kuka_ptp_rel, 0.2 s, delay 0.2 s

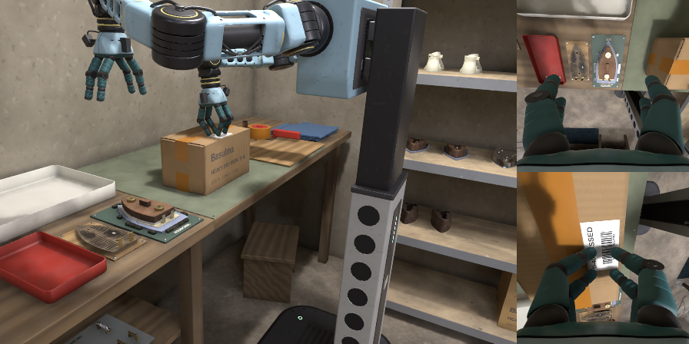R joints 72 6 -84 82 80 -93 -104, 400 56 178, -15 0 -99, -99 0 15, 18, tips 19 -16 131, 19 18 131, -19 18 131, -19 -17 131. L joints 69 72 -53 100 86 -108 117, 452 393 330, 0 0 -100, 2 -100 0, 112, tips 19 65 131, 19 -66 131, -19 -65 131, -19 66 131. Torso joints 797. Base. Camera -299 1062 472, 45 -83 -33, -87 -49 3

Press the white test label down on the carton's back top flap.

R: PTP_REL {A1 -0.30, A2 2.61, A3 0.14, A4 2.73, A5 -0.06, A6 -0.10, A7 0.08}
R: GRIP(26.8)
R: SET_ring({ring_x 0.0, ring_y -0.1, ring_z -1.1})
L: PTP_REL {A1 -0.01, A2 0.08, A3 0.02, A4 0.11, A5 0.05, A6 0.01, A7 0.04}
